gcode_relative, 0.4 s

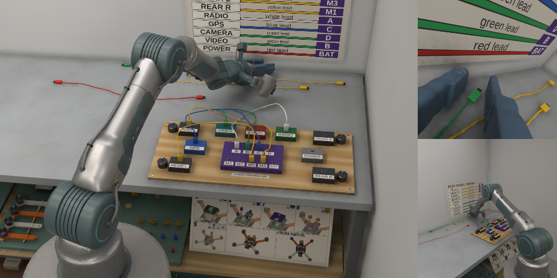R 649 -629 810, 44 -82 -37, -86 -50 9, 30. Base. Camera -950 -65 1964, 74 -17 -65, -24 -97 -3

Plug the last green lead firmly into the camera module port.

G91 G1 X-0.2 Y-1.6 Z-10.3 A-0.4 B-0.1 C4.8 S29.6
